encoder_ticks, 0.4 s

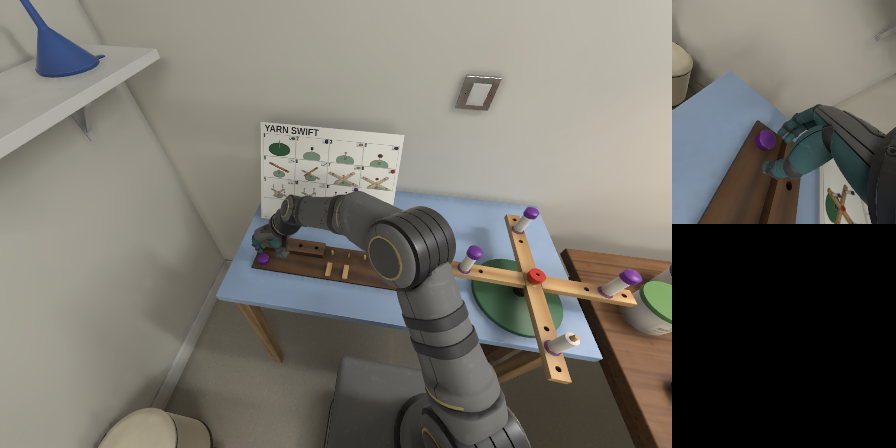R joints -31 44 17 84 25 26 -60, 411 426 57, 0 -1 -100, 18 98 -1, 40, tips 13 13 105, 18 65 106, 3 66 105. Torso joints 515. Base. Camera 16 173 683, 64 11 -76, 17 -99 0
1697,2546,2237,3007,2338,2346,1368,40,13,13,105,18,65,106,3,66,105,515,0,0,2048

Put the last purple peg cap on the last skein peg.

1656,2574,2220,2964,2328,2348,1400,40,13,13,105,18,66,106,3,66,105,515,0,0,2048
